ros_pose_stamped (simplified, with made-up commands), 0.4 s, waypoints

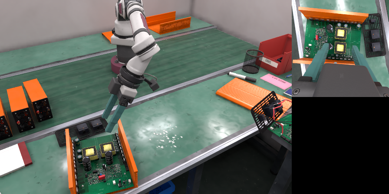R 128 -582 144, -41 -25 -88, -52 86 0, 53. Camera 371 -1093 622, -20 79 -58, 97 24 0
pose: {position: {x: 0.1280, y: -0.5817, z: 0.1445}, orientation: {x: 0.258, y: -0.934, z: 0.068, w: 0.238}}
gripper: {position: 0.0527}

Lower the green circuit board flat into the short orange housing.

pose: {position: {x: 0.1307, y: -0.5800, z: 0.1605}, orientation: {x: 0.258, y: -0.934, z: 0.068, w: 0.238}}
